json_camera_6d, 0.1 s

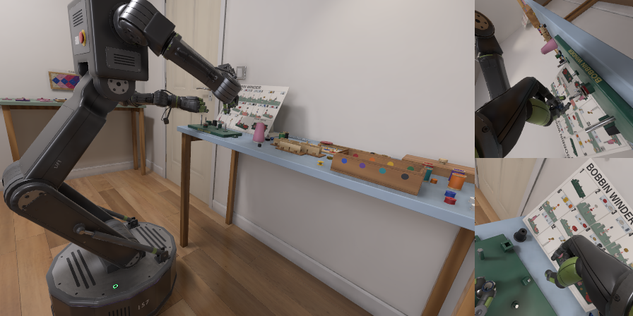R -57 -255 1189, -9 96 28, 33 -24 91, 12, tips 15 28 124, 15 67 125, 6 44 74, -10 40 66, -21 39 59. L -167 -252 1133, 62 -6 78, -77 -26 59, 0, tips 16 -36 124, 16 -57 125, 7 -45 65, -10 -42 57, -22 -41 52. Base. Camera 1005, 9 -95 -28
{"right": {"position": [-0.057, -0.255, 1.189], "rotation": [-0.941, -0.172, 0.292, 0.328, -0.240, 0.914], "gripper": 0.012, "thumb": [0.015, 0.028, 0.124], "index": [0.015, 0.067, 0.125], "middle": [0.006, 0.044, 0.074], "ring": [-0.010, 0.040, 0.066], "little": [-0.021, 0.039, 0.059]}, "left": {"position": [-0.167, -0.252, 1.133], "rotation": [-0.170, 0.964, 0.203, -0.766, -0.259, 0.589], "gripper": 0.000, "thumb": [0.016, -0.036, 0.124], "index": [0.016, -0.057, 0.125], "middle": [0.007, -0.045, 0.065], "ring": [-0.010, -0.042, 0.057], "little": [-0.022, -0.041, 0.052]}, "base": [0.000, 0.000, 0.000]}

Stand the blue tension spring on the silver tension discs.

{"right": {"position": [-0.057, -0.255, 1.189], "rotation": [-0.941, -0.171, 0.293, 0.328, -0.239, 0.914], "gripper": 0.012, "thumb": [0.015, 0.028, 0.124], "index": [0.015, 0.067, 0.125], "middle": [0.006, 0.044, 0.074], "ring": [-0.010, 0.040, 0.066], "little": [-0.021, 0.039, 0.059]}, "left": {"position": [-0.170, -0.246, 1.131], "rotation": [-0.156, 0.969, 0.192, -0.767, -0.241, 0.594], "gripper": 0.000, "thumb": [0.017, -0.042, 0.122], "index": [0.017, -0.051, 0.123], "middle": [0.007, -0.045, 0.065], "ring": [-0.010, -0.041, 0.058], "little": [-0.021, -0.041, 0.052]}, "base": [0.000, 0.000, 0.000]}
